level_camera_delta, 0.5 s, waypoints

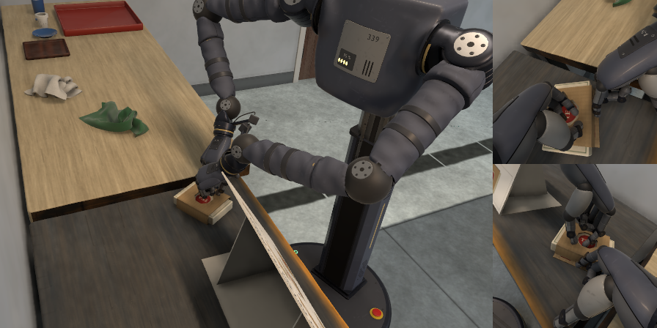R 1 840 1047, 27 94 -20, -58 0 -82, 62, tips 15 -8 124, 15 95 126, 6 44 74, -10 40 66, -22 39 60. L -26 814 968, 15 97 19, 98 -12 -15, 1, tips 16 -40 120, 16 -67 125, 6 -44 72, -10 -41 64, -21 -39 58. Camera 1639, 4 59 81, 100 -7 0

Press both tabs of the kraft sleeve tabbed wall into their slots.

R497500496500500500502t500500500i500502500m500500500r500500500l500500500 L504509500500500496514t500513504i500499501m500500500r500500500l500500499
